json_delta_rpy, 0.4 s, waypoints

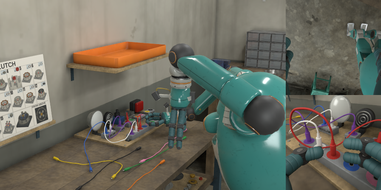R 532 -421 76, 91 40 -11, 41 -91 5, 27, tips 0 -23 129, 12 21 131, -12 21 130. L 232 371 325, 0 0 -100, 0 -100 0, 126, tips 0 75 145, 12 -74 147, -12 -74 147. Base. Camera 58 1483 752, 24 -93 -26, -97 -25 0

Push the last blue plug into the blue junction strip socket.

{"right": {"position": {"x": -23.2, "y": -9.3, "z": 16.4}, "rotation": {"roll": -0.5, "pitch": 1.4, "yaw": -4.4}, "grip": 0.22, "thumb": {"thumb_x": 0.0, "thumb_y": 0.3, "thumb_z": 0.0}, "index": {"index_x": 0.0, "index_y": 0.3, "index_z": 0.2}, "middle": {"middle_x": 0.0, "middle_y": -0.1, "middle_z": -0.2}}, "left": {"position": {"x": 0.1, "y": -0.3, "z": -0.2}}, "base": {"forward": 0.0, "left": -0.1, "turn_left": 0.0}}
